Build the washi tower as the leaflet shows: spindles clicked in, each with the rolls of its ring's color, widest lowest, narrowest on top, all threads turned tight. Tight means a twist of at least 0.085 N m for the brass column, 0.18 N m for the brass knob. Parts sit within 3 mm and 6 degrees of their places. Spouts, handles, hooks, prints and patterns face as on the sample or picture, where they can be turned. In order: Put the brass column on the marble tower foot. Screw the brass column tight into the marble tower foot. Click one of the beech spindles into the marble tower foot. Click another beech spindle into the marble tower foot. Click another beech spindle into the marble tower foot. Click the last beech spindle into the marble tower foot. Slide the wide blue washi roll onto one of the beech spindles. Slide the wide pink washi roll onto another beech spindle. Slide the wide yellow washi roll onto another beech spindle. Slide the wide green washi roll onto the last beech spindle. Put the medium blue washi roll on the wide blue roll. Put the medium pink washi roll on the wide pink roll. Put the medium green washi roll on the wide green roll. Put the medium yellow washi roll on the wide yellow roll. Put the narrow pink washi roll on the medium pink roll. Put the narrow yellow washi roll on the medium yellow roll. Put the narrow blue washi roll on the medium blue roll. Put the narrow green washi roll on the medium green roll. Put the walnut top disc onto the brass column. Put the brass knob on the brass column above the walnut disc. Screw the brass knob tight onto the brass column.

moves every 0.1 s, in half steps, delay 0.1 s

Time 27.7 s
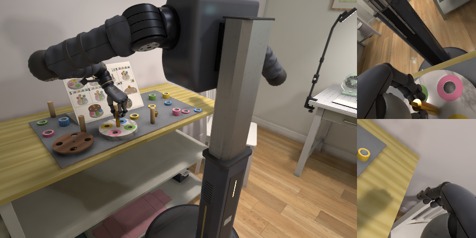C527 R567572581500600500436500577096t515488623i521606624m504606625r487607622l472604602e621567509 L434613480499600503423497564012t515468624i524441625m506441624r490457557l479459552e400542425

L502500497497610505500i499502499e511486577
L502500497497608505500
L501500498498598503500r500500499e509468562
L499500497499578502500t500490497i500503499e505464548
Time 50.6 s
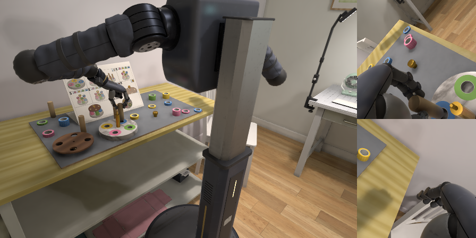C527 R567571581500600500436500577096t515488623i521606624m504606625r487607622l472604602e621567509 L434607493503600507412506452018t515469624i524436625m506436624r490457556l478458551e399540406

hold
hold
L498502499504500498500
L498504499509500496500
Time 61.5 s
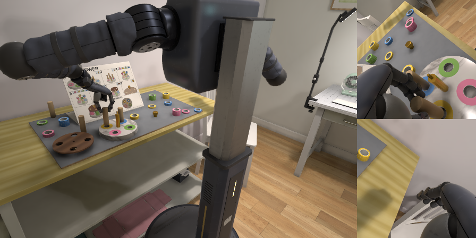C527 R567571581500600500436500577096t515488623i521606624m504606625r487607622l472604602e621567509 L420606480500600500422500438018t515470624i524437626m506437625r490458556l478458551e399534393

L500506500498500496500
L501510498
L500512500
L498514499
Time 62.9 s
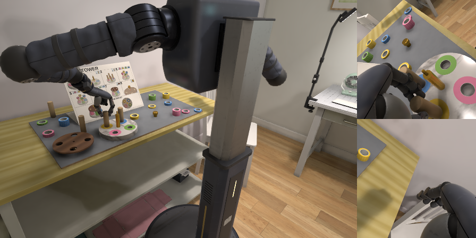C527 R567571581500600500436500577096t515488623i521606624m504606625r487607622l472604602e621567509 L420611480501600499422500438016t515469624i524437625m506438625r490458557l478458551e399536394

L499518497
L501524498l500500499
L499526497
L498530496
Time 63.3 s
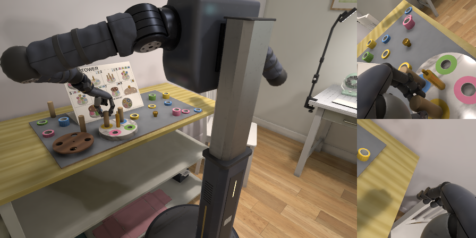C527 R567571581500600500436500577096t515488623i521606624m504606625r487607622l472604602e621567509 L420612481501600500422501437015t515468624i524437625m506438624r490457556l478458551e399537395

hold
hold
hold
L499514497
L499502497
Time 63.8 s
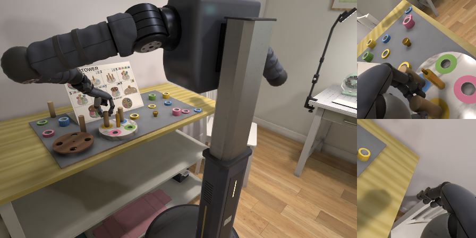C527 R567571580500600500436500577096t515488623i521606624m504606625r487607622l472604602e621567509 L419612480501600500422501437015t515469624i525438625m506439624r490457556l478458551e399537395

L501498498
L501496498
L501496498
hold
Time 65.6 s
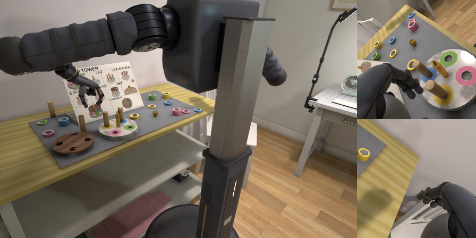C527 R567571581500600500436500577096t515488623i521606624m504606625r487607622l472604602e621567509 L403599476501600500419501441038t514480624i524427626m506427625r490459563l478460557e399531391

L455530489499504502500r500500502
L475530494
L492522497l501500501
L498512499
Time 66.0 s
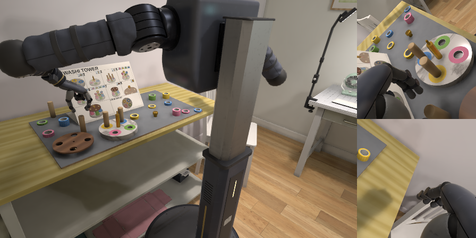C527 R567571581500600500436500577096t515488623i521606624m504606625r487607622l472604602e621567509 L394605473500600500418500443038t514480624i523427626m507427625r490459565l478460558e399533393

hold
Lr500501501l500501501
hold
L500502500t501496500i500503500m500503500
L500510500m500502500r500500499
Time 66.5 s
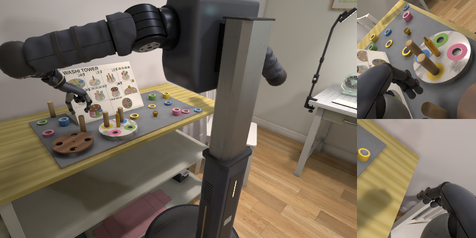C527 R567571581500600500436500577096t515488623i521606624m504606625r487607622l472604602e621567509 L394606473500600499418500443037t515479624i523428626m507427625r490460566l479461560e399533393

L501520503m500503500r499500500
L501526503t500497500i500502500e499504509
L500530500t500493499i500504499m500503499r500499498l500500498
L498528499t500501500i501500500m500501500r500499500l501500500
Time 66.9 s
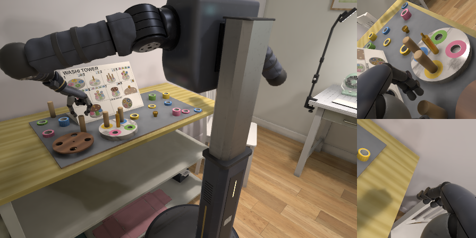C527 R567571581500600500436500577096t515488623i521606624m504606625r487607622l472604602e621567509 L394611474500600499418500443028t515474624i523431625m506431625r490460566l478461559e399535395

L500524500t500502500i500499500
L502514501m500499501r500500501l500500501
L500508500t500497500i500504500m500503500
L500502500502502501500t500496500i500505500m500505500
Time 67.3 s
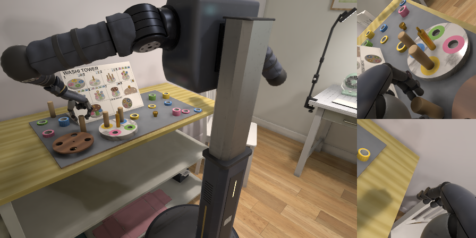C527 R567571581500600500436500577096t515488623i521606624m504606625r487607622l472604602e621567509 L394615474500600499418500443029t515475624i524431625m506431625r490459566l478461560e399536396

Lt500496500i500505500m500505500
Lt500496500i500505500m500505500
Li500505500m500505500
Lt500501500i500500499m500505500
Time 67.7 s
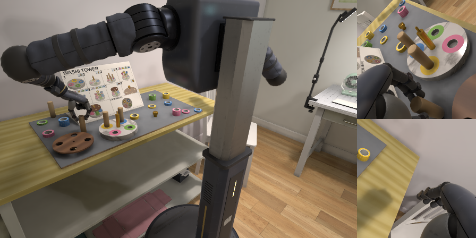C527 R567571581500600500436500577096t515488623i521606624m504606625r487607622l472604602e621567509 L394615474500600500417500444020t515472625i524437626m507437626r490459566l478461560e399536396

Lt500497499i499502499m500501499
Lt501491498i499503499m500501499r500500498l501500498
Lt501490498i499504500r500500497
Li500504499m500503499r500500497l501499497
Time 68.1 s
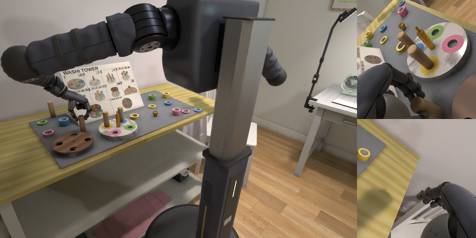C527 R567571581500600500436500577096t515488623i521606624m504606625r487607622l472604602e621567509 L394615474500600500417500444019t515471624i524436626m507437625r490459564l479461558e399536396

Li499506498r500500497
L500498500t500492498m499504498r500500497l501500497
L500482500r500500497l500500498
L506462499r500500497l500500498
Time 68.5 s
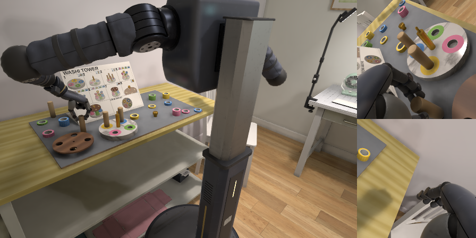C527 R567571581500600500436500577096t515488623i521606624m504606625r487607622l472604602e621567509 L394613474500600500417500444018t515471624i523437625m506438625r490460561l479461555e399536396

L532454494500498500500t501491498r500499497l500500498
L562456487500496500500l500499498
L586468483500494500500r500499498l500499498
L599484481t501490498r500499498
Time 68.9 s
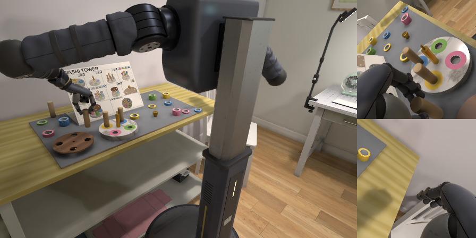C527 R567571581500600500436500577096t515488623i521606624m504606625r487607622l472604602e621567509 L405604472499600500419499441018t515471624i523437625m506438625r490459558l478460552e400531388

L603496482499496497500l500499499
L599502481499494497500t501490497i500506499r499499499l500499499
L586506483r499499499
L568508486500496500500t501490497m500504499
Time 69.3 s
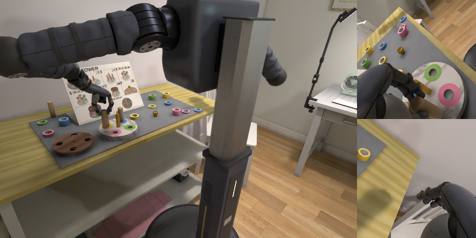C527 R567571581500600500436500577096t515488623i521606624m504606625r487607622l472604602e621567509 L426604468500600500421500439018t515471624i524437626m506438625r490458556l478458551e402529382

L545510492i499507498e500496496
L525510497
L512506500501500498500t501489497
hold
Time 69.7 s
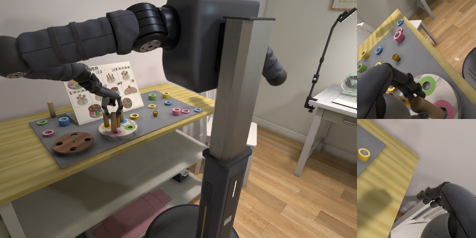C527 R567571581500600500436500577096t515488623i521606624m504606625r487607622l472604602e621567509 L433606467500600500422500438018t515471624i524437626m506438625r490457556l478458551e402529381

hold
hold
L498504496499500497500
L498506496500500493500
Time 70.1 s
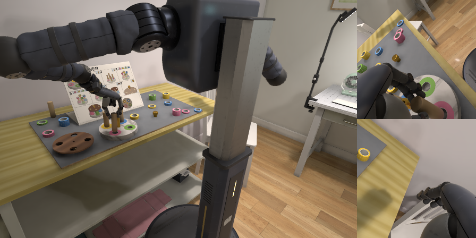C527 R567571581500600500436500577096t515488623i521606624m504606625r487607622l472604602e621567509 L433607466501600500422501438018t515470624i524437626m506438625r490457556l478458551e402529381

L498510499
L500512500
L500512500
L500512500
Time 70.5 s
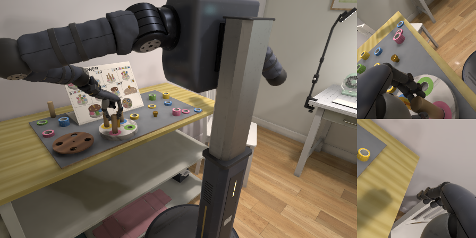C527 R567571581500600500436500577096t515488623i521606624m504606625r487607622l472604602e621567509 L433609466504600500422503438018t515470624i524437626m506438625r490457556l478458551e402530382

L500514500
L500512500
L498506499
hold
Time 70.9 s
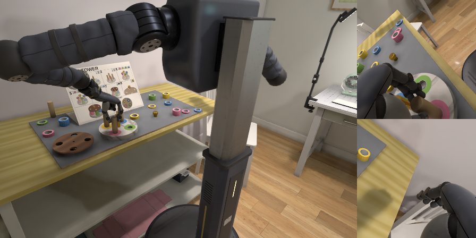C527 R567571581500600500436500577096t515488623i521606624m504606625r487607622l472604602e621567509 L433611466504600500422503438018t515470624i524437626m506438625r490457556l478458551e402531382

Li498508497
hold
L500502500t502486496i498509497m500506498
Lt503475491i498514495m500511495r500500501l501500501
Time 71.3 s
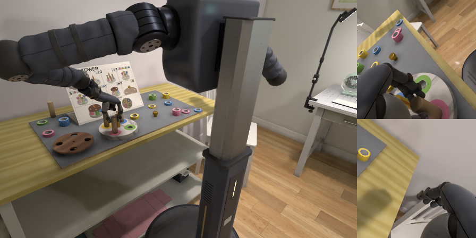C527 R567571581500600500436500577096t515488623i521606624m504606625r487607622l472604602e621567509 L433611466503600500422503438018t515471624i524438625m506438625r490457556l478458551e402531382

L500504500t504467486i497519493m500515493
L500508500
L500512500t504467486i497519492r500499499l500500499
L501518498
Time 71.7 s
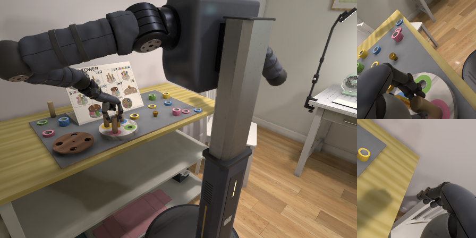C527 R567571581500600500436500577096t515488623i521606624m504606625r487607622l472604602e620567509 L433611466503600500422503438016t515469624i524438625m507439625r490457557l478458552e402532383

L499524497
L499526497i496517494m498516493
L499528497
hold
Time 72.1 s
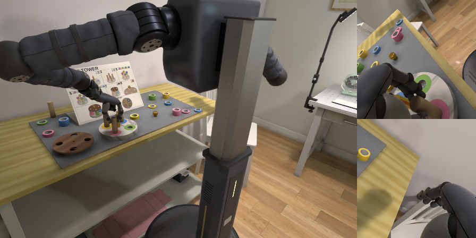C527 R567571580500600500436500577096t515488623i521606624m504606625r487607622l472604602e620567509 L433612466503600501422503438015t514469624i524438625m505439624r490457556l478458551e402532383

hold
hold
L498514499
L498502499
L500498500
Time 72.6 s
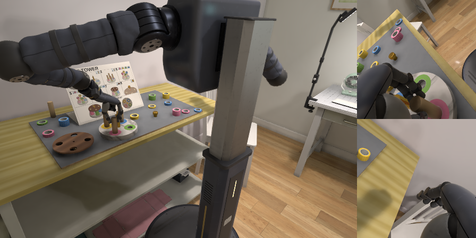C527 R567572581500600500436500577096t515488623i521606624m504606625r487607622l472604602e621567509 L433612466503600500422503438016t514469624i524438625m505439625r490457556l478458551e402532382

L500496500
hold
Lt504474490i498515495m500512494r500500499
hold
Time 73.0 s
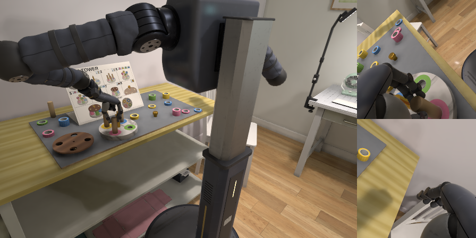C527 R567571581500600500436500577096t515488623i521606624m504606625r487607622l472604602e621567509 L433611466503600500422503438016t514469624i525438626m505439625r490457556l478458551e402532382

Lt504470488i497517494m500514493
Lt503476491i497513496m500511495
Lt501492498i499504499m500504499
Lt500501500i500499500m500499500
Lt500502500i500498500m500498500
L500496500t500503500i500497500m500497500
L500488500t500503500i500496500m500496500
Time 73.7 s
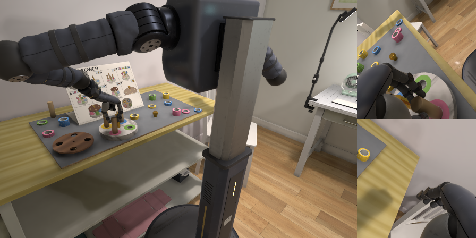C527 R567571581500600500436500577096t515488623i521606624m504606625r487607622l472604602e621567509 L433611466504600500422503438021t514472624i525435626m505437626r490457555l478458551e402531382

L501478498t500507500i500493500m500492500r500503503l500501504
L501464498t501505500i499495500m501493500r500502506l500501503
L500456500m501496500r500501505l501502505
L500460500r500500503l500500503
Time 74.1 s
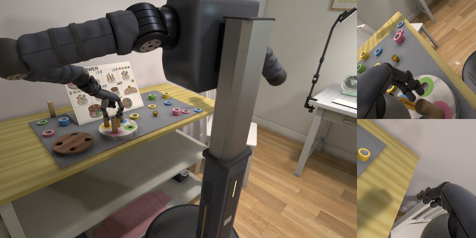C527 R567571581500600500436500577096t515488623i521606624m504606625r487607622l472604602e621567509 L433605466503600500422503438034t515478624i524429626m505429626r490459560l478459554e402529380

L500470500r500500502l500499503
L500484500r500500502l500500502
L500494500r500500502
Lr500500502
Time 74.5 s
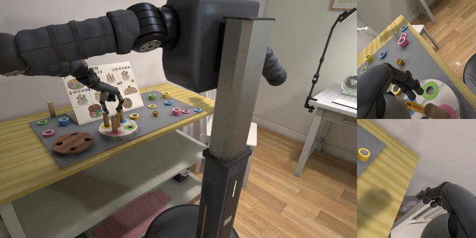C527 R567571581500600500436500577096t515488623i521606624m504606625r487607622l472604602e621567509 L433600466503600500422503438034t515478624i524429626m506429626r490459563l478460557e402527379

Lr500500502l501500501
Lr500500502
R500506500e500506500 L500500500e499500502
R500514500e500514500 L500498500l500501501e498506499
R500524500e500524500 Le500514496
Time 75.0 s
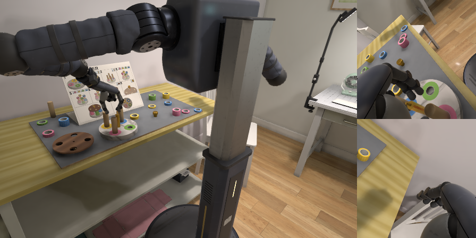C527 R567572581500600500436500577096t515488623i521606624m504606625r487607622l472604602e620568509 L433600466503600500422503438034t515478624i524429626m506429626r490459565l479460559e402527379

R500530500e500530500 Le501520494
R500534500e502534501 Le501522494
R500534500e501536503 L500500500e500524496
R500530500e499532502 Le500524496
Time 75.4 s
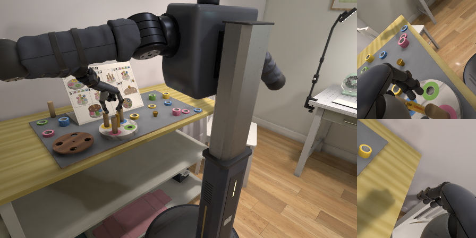C527 R567579581500600500436500577096t515488623i521606624m504606625r487607622l472604602e621576509 L433600466503600500422503438034t515478624i524429626m506429626r490459565l478461559e402532378

R500524500e500526500 Le500520496
R500516500e500518500 L500502500
R500508500 L500502500
R500502500 L500500500
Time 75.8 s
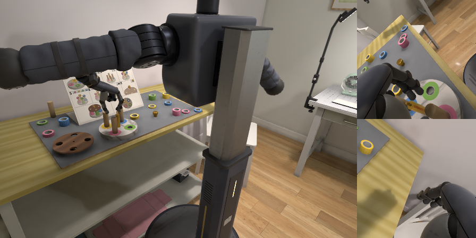C527 R567584581500600500436500577096t515488623i521606624m504606625r487607622l472604602e620580510 L433600466503600500422503438034t515478624i524429626m506429626r490459565l478461559e403535377

hold
hold
hold
L491484499500494500500t500502501i500498500m500498500
L480466497500486500500
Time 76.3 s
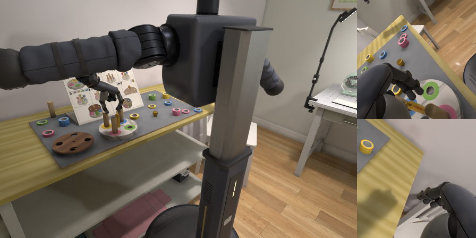C527 R567584581500600500436500577096t515488623i521606624m504606625r487607622l472604602e620580509 L433599466504600500422503437034t515478624i524429626m506429626r490459565l478461559e403534377

L455458496500478500500t500501500
L429460496499472502500
L409468502499468502500
L399476508500466500500
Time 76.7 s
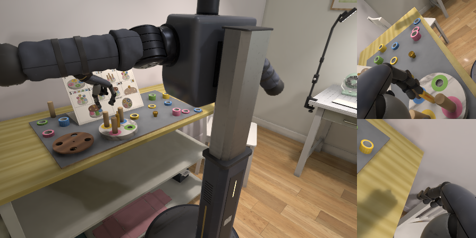C527 R567584581500600500436500577096t515488623i521606624m504606625r487607622l472604602e620580509 L421591465503600500434502425038t515480624i524427626m506427626r490459565l478461559e405530371

L394484514500466500500
L396490520499466502500
L399494527499466502500
L399498529499466502500
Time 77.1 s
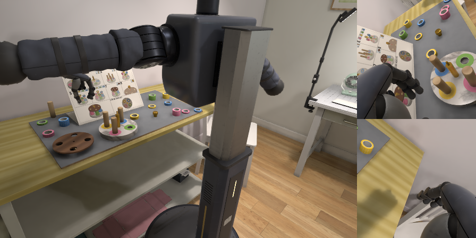C527 R567584581500600500436500577096t515488623i521606624m504606625r487607622l472604602e620580509 L399588469503600501456502410038t515480624i524427626m506427626r490459565l478461559e404531374

L401502538499466502500
L403504543499464502500
L406508550499464502500e478512555
L408510553501466503500
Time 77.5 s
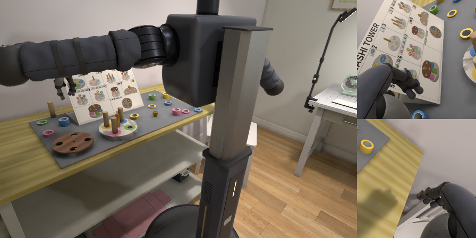C527 R567584581500600500436500577096t515488623i521606624m504606625r487607622l472604602e620580509 L377588477503600500481501402038t515480624i524427626m506427626r490459565l478461559e400534384

L412512558500466504500
L416518563498464503500
L420522568499464502500
L424526573501466503500
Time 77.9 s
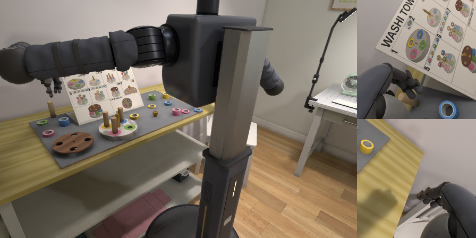C527 R567584581500600500436500577096t515488623i521606624m504606625r487607622l472604602e620580509 L358591489502600500507500400038t515480624i524427626m506427626r490459565l478461559e396538400

L429532576500466504500e494510593
L439540575500466504500
L454542563500470504500
L469546547499476502500
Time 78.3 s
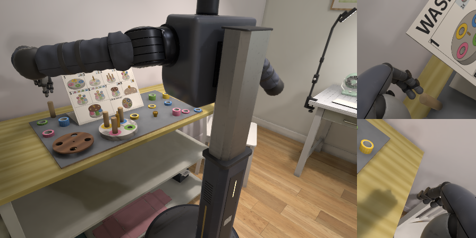C527 R567584581500600500436500577096t515488623i521606624m504606625r487607622l472604602e620580509 L344598505501600500531500405038t515480624i524427626m506427626r490459565l478461559e395541420

L484538525501484503500
L495528511501490503500
hold
L500504500
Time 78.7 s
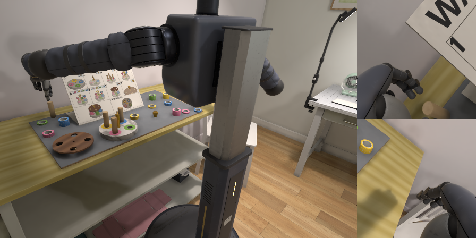C527 R567584581500600500436500577096t515488623i521606624m504606625r487607622l472604602e620580509 L340606510501600500542500409038t515480624i524427626m506427626r490459565l478461559e396544425

hold
hold
L499510502t500497500i500503500m500503500
L499520502t500495499i500504499m500503499
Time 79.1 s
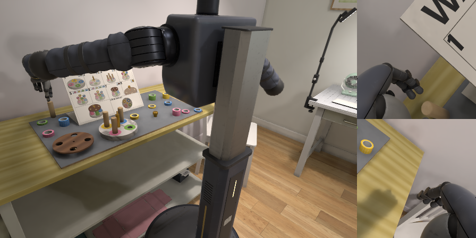C527 R567584581500600500436500577096t515488623i521606624m504606625r487607622l472604602e620580509 L340606510500600500542500409037t515479624i524427626m506428626r490459565l478461559e396544426

L500528500t500497500m500503500
L500530500t500497499i500503499m500502499
L500528500t500500501i500499500m501500500
L500520500
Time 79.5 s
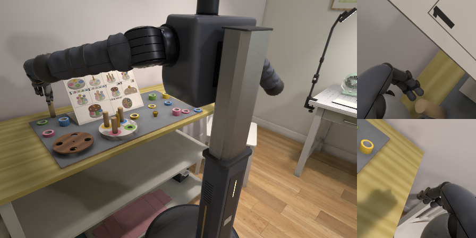C527 R567584581500600500436500577096t515488623i521606624m504606625r487607622l472604602e620580509 L340613510500600500542500409029t515475624i524431625m506431625r490459565l478461559e398547428

L500514500i500499501
L500508500t500496500i500503500m500504500
Lt500494499i500505500
Lt500494500i500505500m500505500
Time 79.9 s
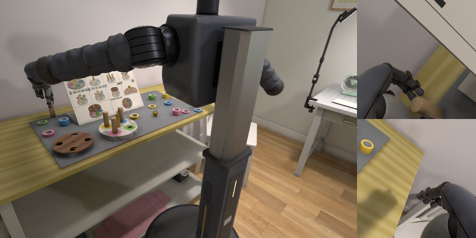C527 R567584581500600500436500577096t515488623i521606624m504606625r487607622l472604602e620580509 L340615510500600500542500409025t515473625i524433625m507433625r490459565l478461559e398548428

Lt500495500i500504500m500505500
Lt500499500i500505500
Lt500501500i499500500m500502500
Lt500494498i499502499
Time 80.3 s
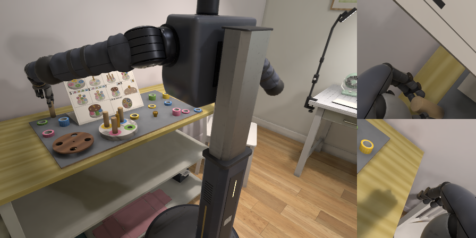C527 R567584581500600500436500577096t515488623i521606624m504606625r487607622l472604602e620580509 L340614510500600500542500409021t515472625i524436626m507437625r490459565l478461559e398548428

Lt501488497i499503499m500502499r500500498l501500498
Lt501486496i500506498m499504498r500500497
Lt501488497l501499497
Lm500505498r500500497
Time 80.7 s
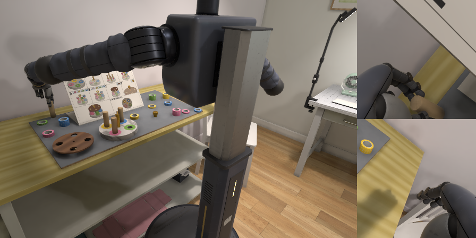C527 R567584581500600500436500577096t515488623i521606624m504606625r487607622l472604602e620580509 L340614510500600500542500409018t515469624i524436625m506436625r490459563l479461557e398548428

L501498498m500505498r500500497l501500498
L502482497500502500500l500500498
L505460492500504500500r500500497l500500498
L516446470500510500500
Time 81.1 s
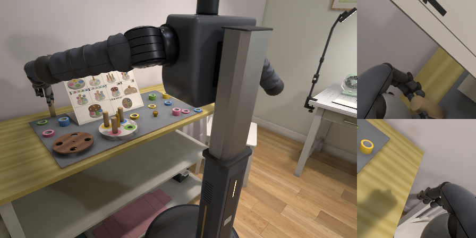C527 R567584581500600500436500577096t515488623i521606624m504606625r487607622l472604602e620580509 L341611509500600500540500408018t515469624i524436625m506437625r490460560l479460554e397547426

L533442447500514500500r500499497l500499498e485468415
L545440431500518500500e488460398
L554440428500520500500e496462396
L563444429499520497500r500499499l500499498
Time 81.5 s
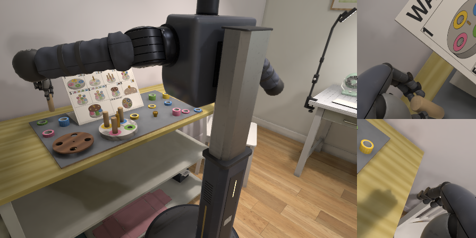C527 R567584581500600500436500577096t515488623i521606624m504606625r487607622l472604602e620580510 L349598496499600500529500404018t515469624i524436625m506437625r490459557l479459552e395539405

L568444432499520497500
L573448435499522497500
L579450438501522498500r499499499
L584454444501520498500
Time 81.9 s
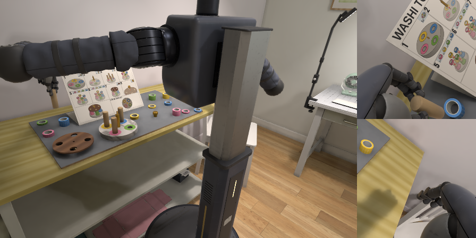C527 R567584581500600500436500577096t515488623i521606624m504606625r487607622l472604602e621580510 L365587482499600500514500401018t515469624i524436625m506437625r490458556l478458551e399534386

L588456449498520499500
L594460455498522499500
L597462461499522497500
L602468469499520497500
